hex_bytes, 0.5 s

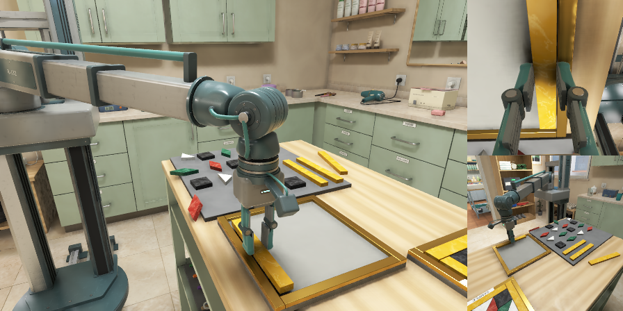R 35 305 409, 0 100 0, -93 0 -37, 23. Base. Camera 346, -1 33 94, 100 3 0

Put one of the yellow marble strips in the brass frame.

80D80D83E800800800A80800800800
